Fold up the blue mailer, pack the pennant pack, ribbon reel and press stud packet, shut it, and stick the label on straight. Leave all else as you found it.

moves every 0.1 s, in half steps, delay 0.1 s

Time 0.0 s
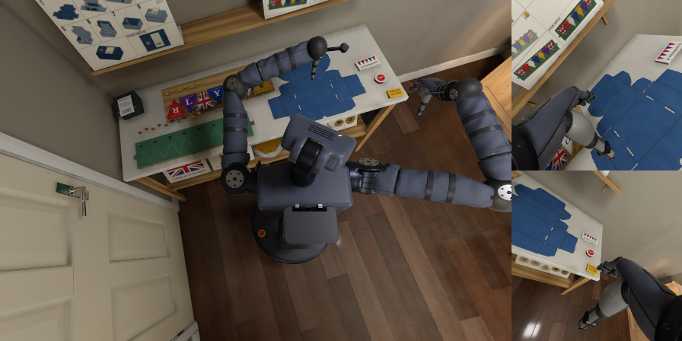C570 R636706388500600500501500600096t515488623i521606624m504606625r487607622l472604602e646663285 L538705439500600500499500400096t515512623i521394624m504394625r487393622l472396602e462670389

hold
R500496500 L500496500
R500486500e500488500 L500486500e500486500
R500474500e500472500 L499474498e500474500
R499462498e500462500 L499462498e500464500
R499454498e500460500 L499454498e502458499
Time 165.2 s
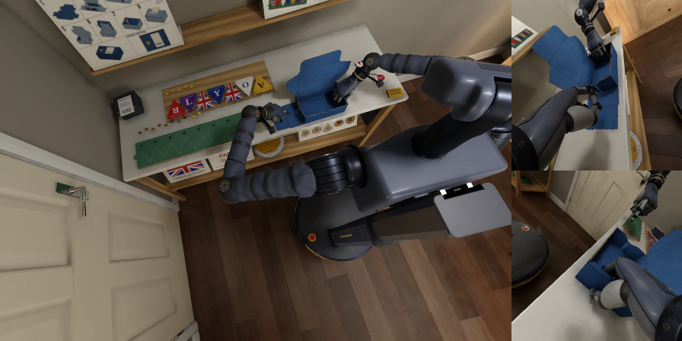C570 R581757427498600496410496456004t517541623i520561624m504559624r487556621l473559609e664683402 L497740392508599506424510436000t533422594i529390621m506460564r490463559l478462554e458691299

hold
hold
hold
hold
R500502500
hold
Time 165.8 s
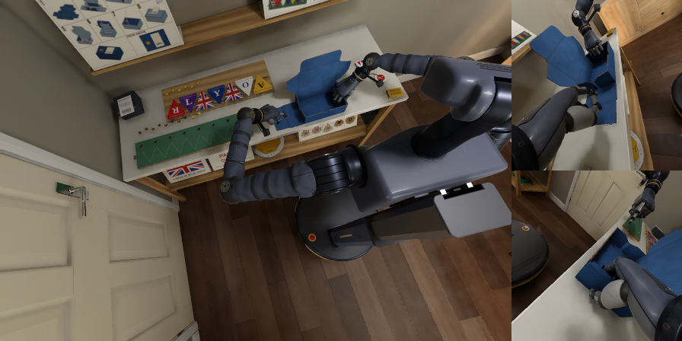C570 R581757427498600496410496456004t517541623i520561624m504559624r487556621l473559609e664683402 L495742392509599507422511438000t533422594i529390621m506460564r490463559l478462554e458691298

L502500499
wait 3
R500500500501500504500t499515494 L500500500498500501500
R502500496504500509500
R505500487503500508500t499514494i500490497
R509498474 L502500499
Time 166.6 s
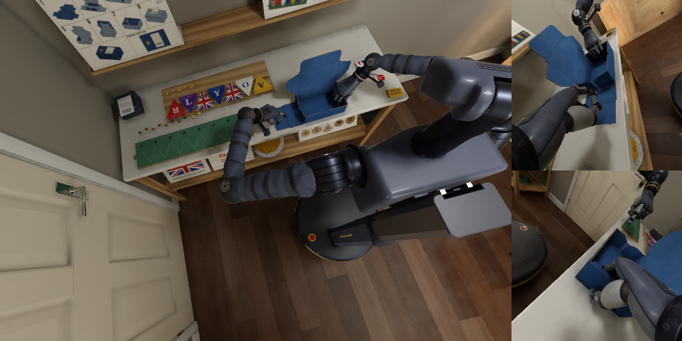C570 R581757427495600497410494456004t517541623i520561624m504559624r487556621l473559609e665684401 L495742392508599506422511438000t533422594i529390621m506460564r490463559l478462554e458691299

R510498472
R510498469t498513495
R510498469e523490494
R511498470
R510498472
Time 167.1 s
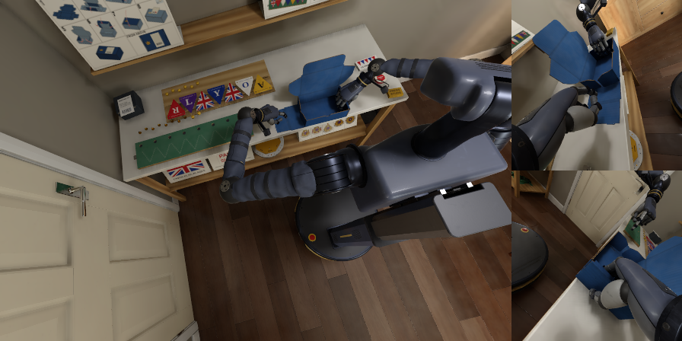C570 R584757419494600497410493456004t517541623i520561625m504558624r488555621l473559609e672683399 L495742392508599506422510438000t533422594i529390621m506460564r490463559l478462554e458691299

R510500472
R505500482
hold
hold
hold
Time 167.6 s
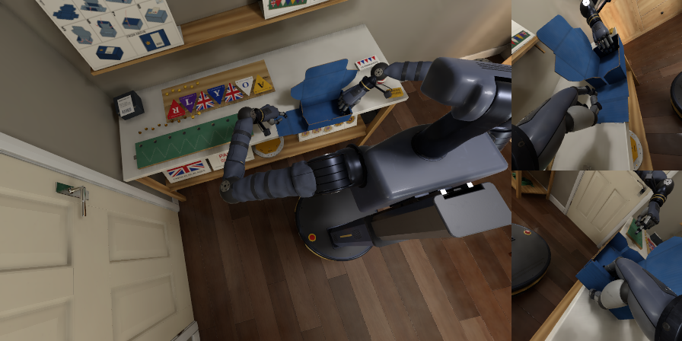C570 R586757414494600497410493456004t517541623i520561625m504558624r488555621l473559609e675682398 L495742392508599506422510438000t533422594i529390621m506460564r490463559l478462554e458691299

R500498500t499507498i500495499m500497499r500499500
R502496499498500501500t500501500i500500501m500499500r500499500
Rt500499500i500501500m500502500r500502500l500502500
R501498502499500503500t500497500i500503500m500503500r500503500l500503500
Rt500496499i500504499m500504499r500504500l500505500
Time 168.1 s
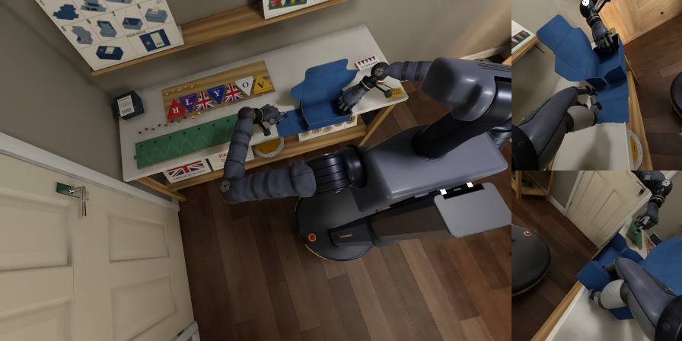C570 R586757414493600496410492456007t517539624i520563625m504560624r488556621l473560609e675682398 L495742392508599506422510438000t533422594i529390621m506460564r490463559l478462554e458691299

R500494500500502500500t499488500i500508500m500508500r500510500l500509500
R499468498500516500500t499488501m500507501r500510500l500510500
R496442501502528499500t499491501i501502500r500509500
R488426511503528493500m500502501e512446511
R471428518503522491500t499498500e487442523
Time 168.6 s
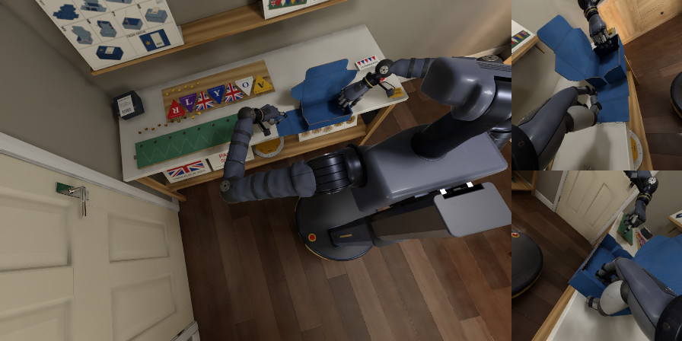C570 R585748414493600498405493469028t516526624i521570625m504568625r487569621l473571609e679679397 L495742392508599506422510438000t533422594i529390621m506460564r490463559l478462554e458691299

R437454507502512492500
R408490490502506492500
R413530482
R434558485
R467574491500500500500e458536502
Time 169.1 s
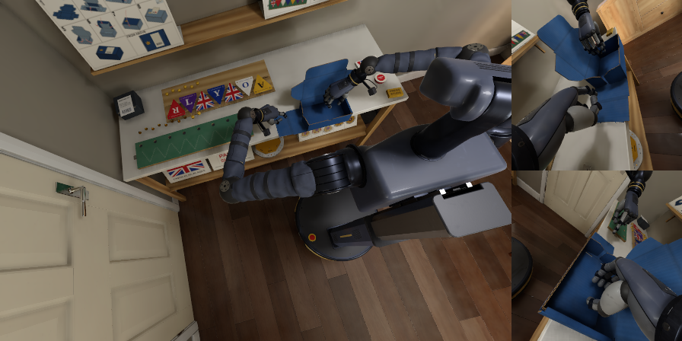C570 R567744414500600500403500477029t515525624i521569625m504569625r487570621l473572609e665672405 L495742392508599506422511438000t533422594i529390621m506460564r490463559l478462554e458691299

R491574497
R499558498
R501540497
R500518500
hold
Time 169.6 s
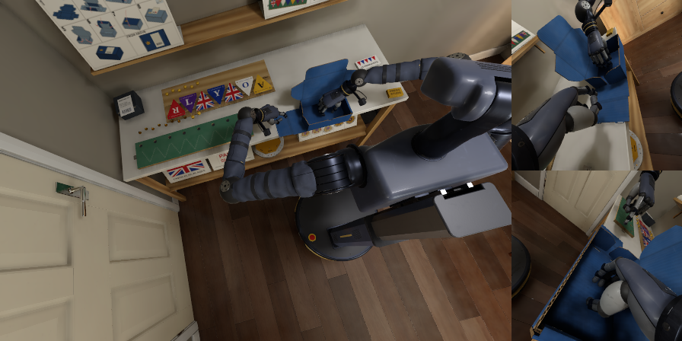C570 R564758413500600500403500477030t516524624i521569625m504569625r487570621l473572609e658681404 L495742392508599506422510438000t533422594i529390621m506460564r490463559l478462554e458691299

hold
Rm500501500 L499502503
hold
Rm501501500
Ri500500501 L497502499502502499500
R505514497t499502500 L487514492506512498500
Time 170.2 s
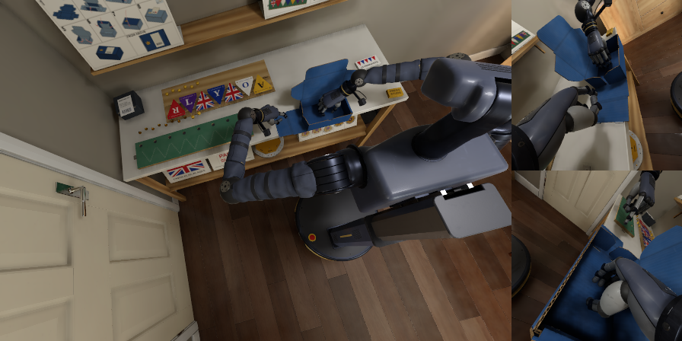C570 R564758413500600500403500477031t516524624i521569625m504569625r487570621l473572609e658681404 L495742392508599506422511438000t533422594i529390621m506460564r490463559l478462554e458691299

R505516494500498500500 L476526483511522498500
R506516491m499500500 L473532478514526495500
R508516490499496498500 L473532478514526495500
R507516488i500502500 L474532479513526494500
R507516488499496498500t500503500 L474532479512526492500
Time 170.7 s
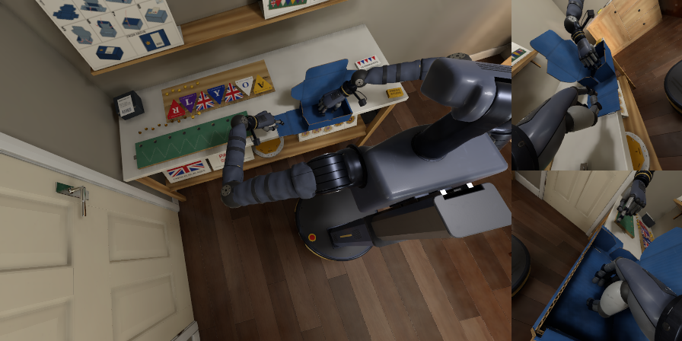C570 R564758413500600501403500476030t514523624i521568625m504569625r487570621l473572609e658681404 L490748387513598514413518455000t533422594i529390621m506460564r490463559l478462554e459693295

Rt501503500 L473534478512526492500
Rt503503501i501502501 L476532480510526493500
Rt504503501 L487520487507516495500
R505516494t505503500
Rt505503500
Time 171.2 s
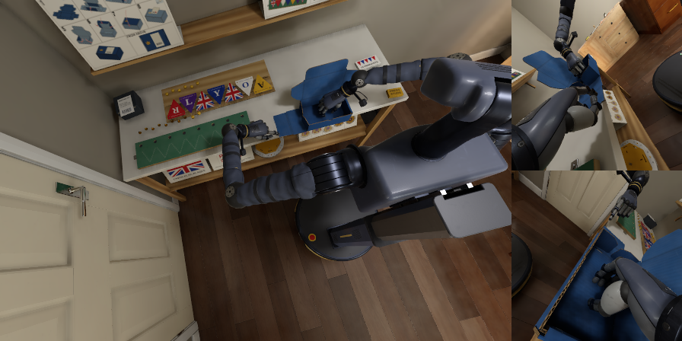C570 R564758412500600501403500475030t512524625i521569626m504569625r487570621l473572609e658681404 L484756382524595520407528477000t533422594i529390621m506460564r490463559l478462554e462698296

Rt506502500
Rt506502500
Rt507502500 L498500501
Ri501502500
Rt507502499
R504516492497500499500 L498500501
hold
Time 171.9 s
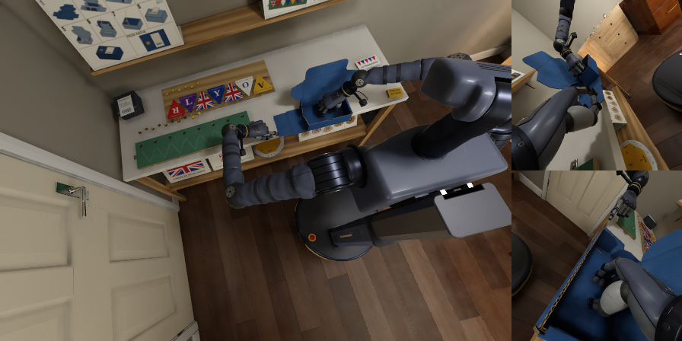C570 R564758412500600501403500475029t514525624i521570625m504569625r487570621l473572609e659681404 L484756382524595520407528477000t533422594i529390621m506460564r490463559l478462554e462698296

Rt504501500
Rt504500500
Rt503500501
Rt502499501
Ri500502501 L496508498507500500500
L488522493521498498500
Rt501498501 L486536490531496496500
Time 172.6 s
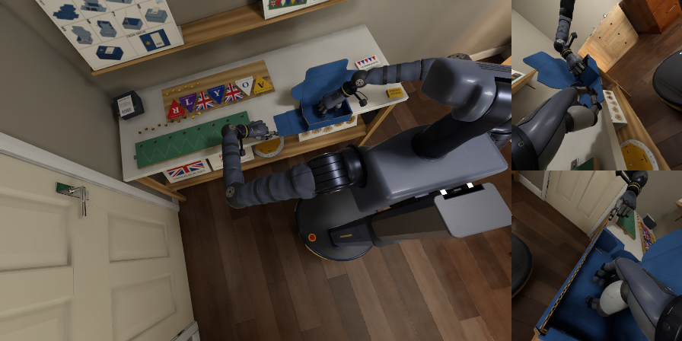C570 R564758412499600501403500475028t517526624i521569625m504569625r487570621l473572609e659681404 L484756382524595522407529477000t533422594i529390621m506460564r490463559l478462554e462698295

L489544491534494494500
Rt500498500 L497552495530490491500
Rt500497500i500503500 L504560502528488488500
L518548512522492490500
Rt500497501 L534522525e521526510
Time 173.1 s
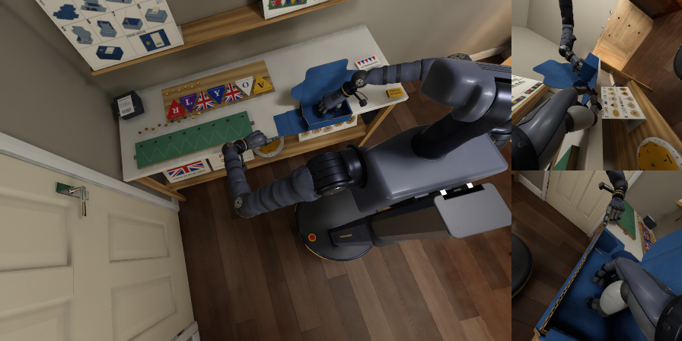C570 R564758411499600500403499475028t516526624i521569625m504569625r487570621l473572609e659681404 L482768381527582550411541481000t533422594i529390621m506460564r490463559l478462554e470708288

Rt500497501 L533502531m500500503e505508511
L522490526498500501500m500500503e497498507
Rt502497501 L511478519m499500504
L504468517m499500503
Ri500501501 L504456519496500498500m500500501
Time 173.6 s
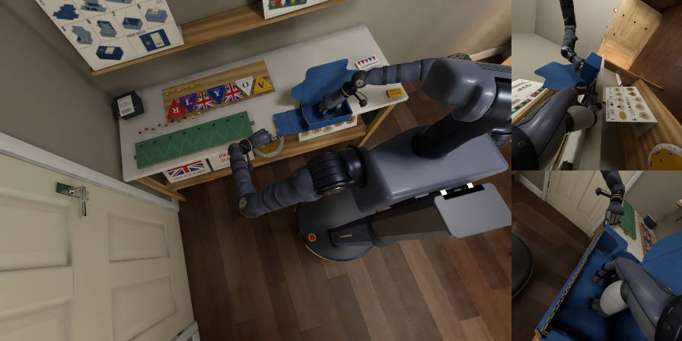C570 R564758411500600500403500475030t515525624i521570625m504569625r487570621l473572609e658681404 L488768386528579554412544482000t533422594i531391621m506460563r490463559l478462554e472711289

Rt501496501 L508454519488500496500
L512456518481500494500i499499500m500500499
L514460517477502491500i499499500
L519460521476502490500
Ri500501500 L528460527477502487500i499499500
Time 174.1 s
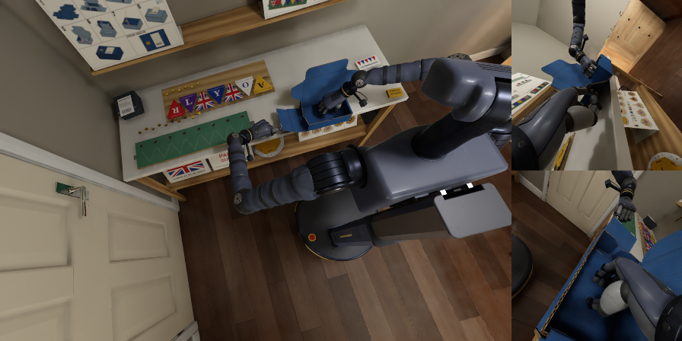C570 R564758411499600500403499475030t515525624i521570626m504569625r487570621l473572609e659681404 L491756390532584544414545477000t533422594i529391622m505460564r490463559l478462554e468706293

L536460528480502485500
Rt501496501 L541464528483502482500e499500537
L548472528486502483500i500498499e504504534
L552478527489500483500
L557484527493500483500
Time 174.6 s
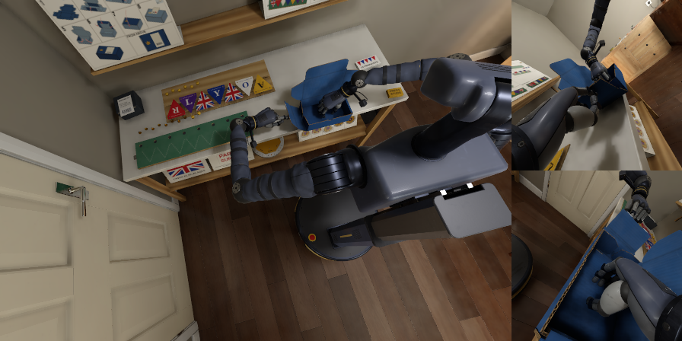C570 R564758411500600500403500475030t515525624i521570626m504569625r487570621l473572609e658681404 L501746396545585528420552470000t533422594i528391622m505460564r490463559l478462554e467705302

L561488526496500483500
Rt500495501 L562492523497500485500
L562492520503498486500
L549494515504498488500
L524498508i501498499
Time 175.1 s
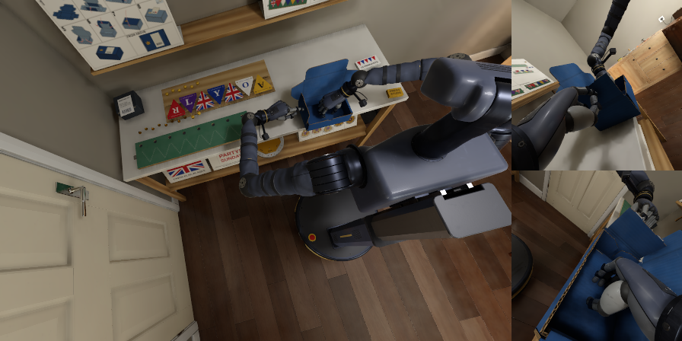C570 R564758411500600500403500475030t515525625i521570626m504569625r487570621l473572609e658681404 L518742402557578526429562468000t533422594i528390621m505460564r490463559l478462554e473711308

hold
hold
Li500501500
Lt500506508i499501501m500501504r500500501
Lt497526523i497504502m500499525r500504511l501503505
Rt500495500i499500500 Lt491563532i496504503m500474553r499490546l501502527
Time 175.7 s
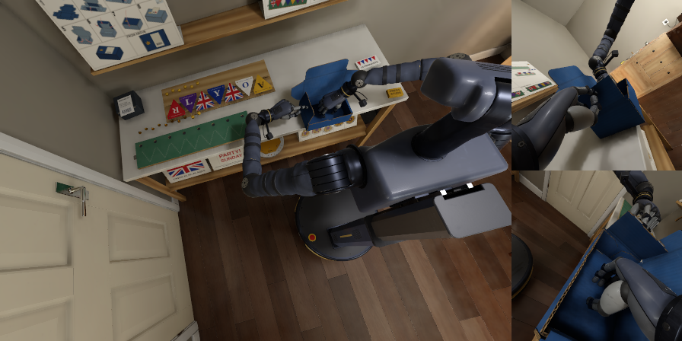C570 R564758411500600500403500475030t515525625i521570626m504569625r487570621l473572609e658681404 L521742403559576526431565469000t533423596i528390621m505460565r490463559l478462554e474713308

Lt488571522i496504503m499441554r497454561l497479550
Lt487556506i497505502m499444532r498429545l493440543
Ri500501500 Lt490529497i497502500r498442515l493434518
Lt494518496i497499499m500483499l498460498
Li497495498m500490499r500491498l500484494
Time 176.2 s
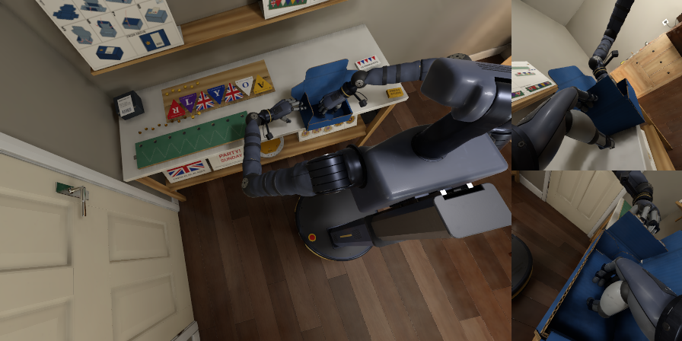C570 R564758411499600500403499475030t515524624i520569625m504569625r487570621l473572609e658681404 L521742403559576526431565469086t518502626i523399626m504404626r488402623l473412609e474713308

Lt499503499i498497499m500498500r500499500l500496498
Rt501502500i500499500m500499500 L509500503502502499500t499488501i500506500m500512500r500510500l500506503
Rt501508498i500496499m500498499 L525500505502502496500t500485501i501509500r500512500l500507504
Rt501514497i500493499m500496499 L535500505501504494500t500487500i501511500m500512500r500511500l500508503e507508507
L537502504501504494500t500490500i501510500m500512500r500512500l500511503
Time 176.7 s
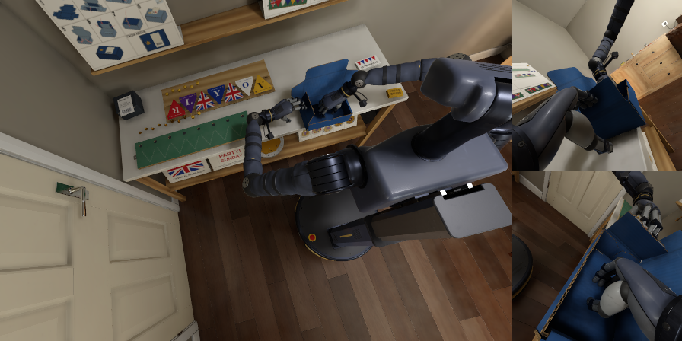C570 R564758411499600500403500475029t515525624i521569625m504569625r487570621l473572609e658681404 L523741403560575527431566470080t515500625i520405626m504406625r487404622l472404606e475714309

Rt501506499 L534500504502504496500t500487500i501511500m500512500r500512500l500513501
Rt499489503i500505501m500503501 L533502502501504497500t500487500i501510500m500512500r500512500l500510500
R508512502i500508502 L529502504500504500500t500489500i501511500m500512500r500512500
Rt499489502i500509502m500505501 L528504505500504500500t500491500i501512500m500505500r500511500l500507499
Rt499489502i500509502m500504501 L522504504502504499500t500498500i501505500m500505500r500505500l500504500
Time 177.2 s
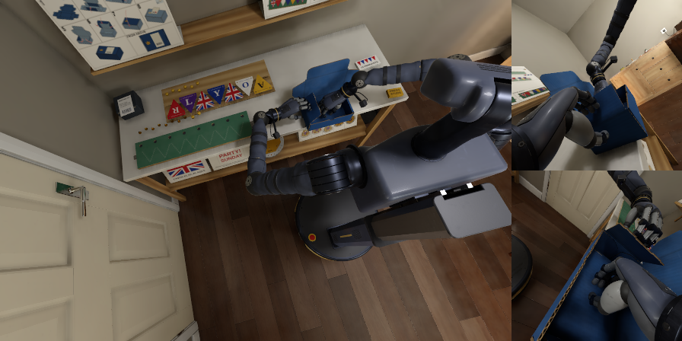C570 R564758411499600500403499475017t516533622i521564624m504567624r487570621l473572609e659682404 L532741404564572525433569473044t515482625i520421626m504424625r487422622l473422609e478716311

Rt499489502i501509502m500504501 L518506502500504500500t500497500i500505500r500503500l500504500
Rt499489502i501509502 L514506503500504500500
Rt499489502i501509502m501502501 L509504503500504500500t500492498i500505499m500502499
Rt499489502i500509502 L507506503500504500500t500498500i501500500m500501500
Rt499489502i500509502 L504508502498506501500
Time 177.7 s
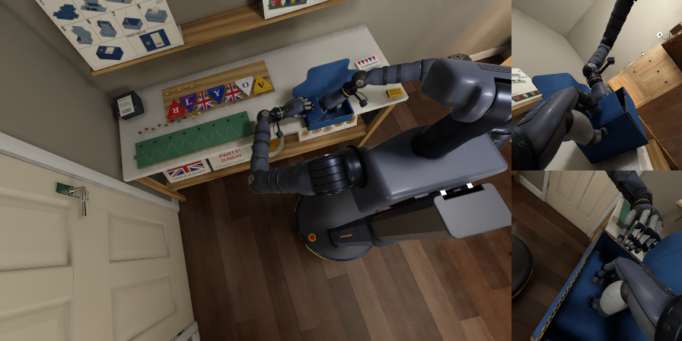C570 R564758411499600500403499475027t515527624i521568625m504571625r487570621l473572609e659681404 L536742404566572524432570476033t515478625i520430625m504430625r487429622l473427609e480717313

Ri500509501m500500501 L505508504497506509500r500504500l500503500
Rm499499500 L508512504494504519500t501494499i500503500m500501500r500506500l500506500
Rm499498499 L508512504491502523500t501493498i499504499
Ri500504500 L508512504493502522500t500496499i499503499
Ri500503500 L506512505495504521500t500499500i500501500
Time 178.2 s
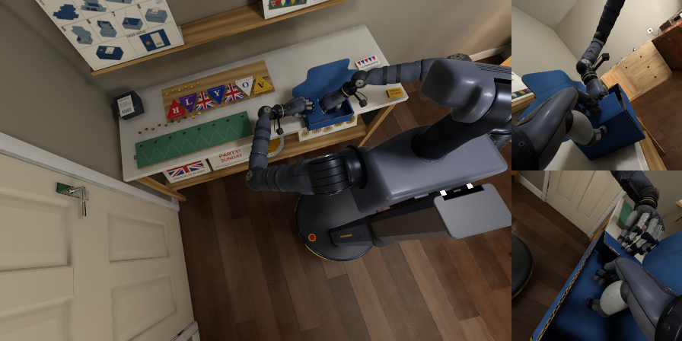C570 R564758411499600500403499475033t515523625i521573626m504570626r487570621l473572609e659681404 L536743404558579518424561476030t515475624i521431625m504429626r487434622l472432609e477715316

Ri500502500 L506512505494504519500
Ri500500501 L506514505491502523500t500498500i500501500
Ri500499501 L506520505490504528500t500498500e488476528
Rt500492501i500497500m500503501 L505528507490506531500t500499500i500499500m500501500
Ri500495499 L503536508493508532500t500501500
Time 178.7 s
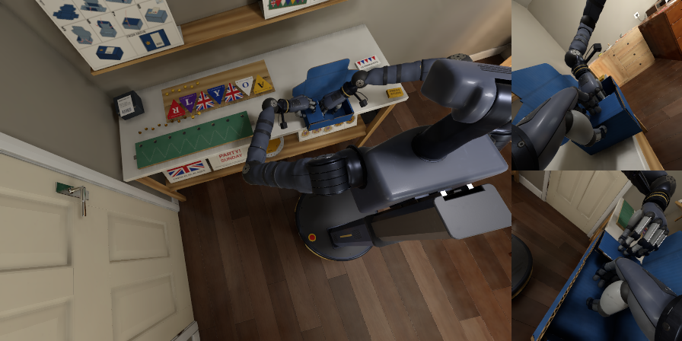C570 R564758411499600500403499475032t515523625i521575626m504566624r487570621l473572609e659681404 L537744405541590511413543476028t515475624i521432625m504430625r487435622l473433609e474710322

Rt500494501i500494499m500505501 L502538506494508526500
Rm500502500 L496532505494504519500t500501500
Rm500499500 L494528502496504512500
Rt500495501m500499500 L493528500498504508500i500499500r500496500l500494500
Rt500496500 L493526500
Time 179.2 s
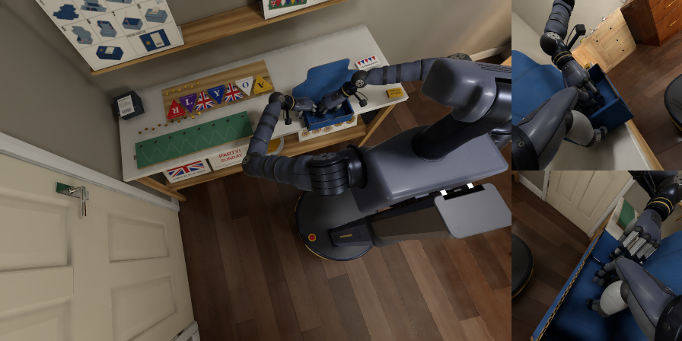C570 R564758411500600500403500475032t515523625i521570626m504570625r487570621l473572609e658681404 L536751405523597505405523480031t515476624i521430625m504430625r487434622l473433609e475707328

L496520501498502501500r500495499
hold
Lt500501501i500501501r500499500
R499502503t500498501 L499502503500500500500
Li500502500r500501500
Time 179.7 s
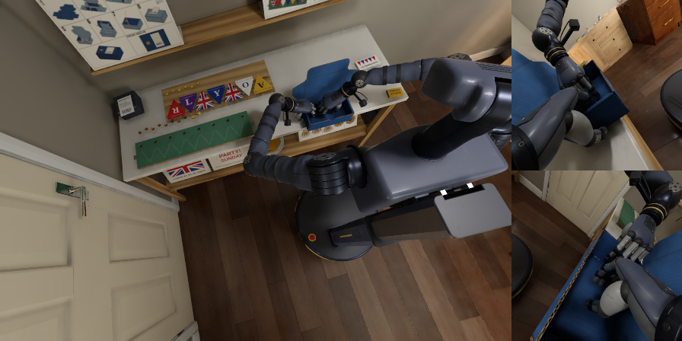C570 R564758411500600500403500475032t515522624i521569625m504569625r487570621l473572609e658681404 L536755405521598504404522482033t515477624i521428625m504429625r487428621l472427609e476708328

Rt500499500 Lr500501500
R502502499t499501500 L500500500
Rt499502500 Lm499501500
Li500502500
R504506499t500502500 L497504499
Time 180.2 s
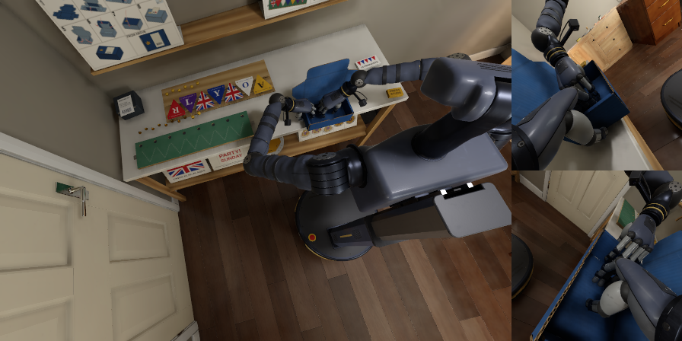C570 R564758411500600500403500475033t515521625i521569626m504569625r487570621l473572609e658681404 L536755405522598504404522482033t515477625i521429626m504429625r487429621l472427609e476708328

R506512498t500503499 L496508498499500503500
R506514498 Li500503499
L500506500498502501500
Rt501502500 Lm501501500
hold
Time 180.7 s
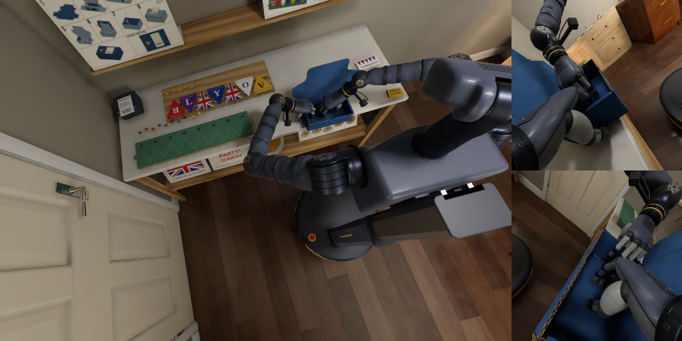C570 R564758411499600500403500475031t514523624i521570625m504569625r487570621l473572609e659681404 L535756405520598504404521482032t515477625i521430625m503430625r487429621l472427609e476708328

Rt501503500 Lt500496500i500501500m501503500r500502500l500502500
Ri500499500 L497502499500502500500t500494500i500499500m500505500r500505500l500505500
L496502501499504503500t500494500m500501500
L496502501499506503500t500494499m500499499r500505500l500505500
Rt501503500 L496502501499506503500t500495499r501500500l500505500
